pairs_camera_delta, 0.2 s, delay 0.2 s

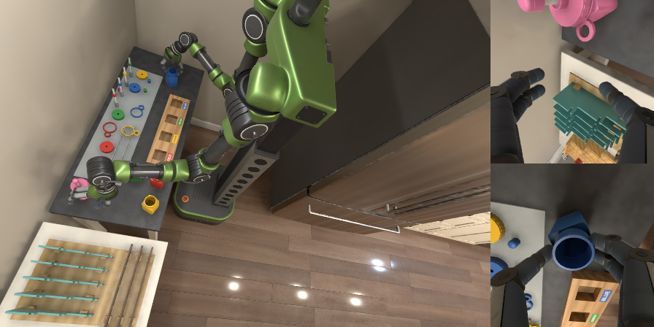R -422 -532 1345, -31 41 86, 94 0 34, 43, tips 0 -30 145, 12 29 147, -12 30 147. L -605 149 882, -82 42 39, 56 43 71, 70, tips 0 44 146, 12 -43 147, -12 -43 147. Base. Camera 2012, 33 -40 -85

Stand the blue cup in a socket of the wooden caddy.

R: position x=+20 y=-1 z=-42 rotation rx=+2.7 ry=-3.9 rz=-4.9 grip=-15 thumb thumb_x=+0 thumb_y=+9 thumb_z=-2 index index_x=+0 index_y=-7 index_z=-1 middle middle_x=+0 middle_y=-8 middle_z=-1 | L: position x=+0 y=+0 z=+0 grip=+1 thumb thumb_x=+0 thumb_y=+0 thumb_z=+0 index index_x=+0 index_y=+0 index_z=+0 middle middle_x=+0 middle_y=+0 middle_z=+0 | base forward=+0 left=+0 turn_left=+0.0
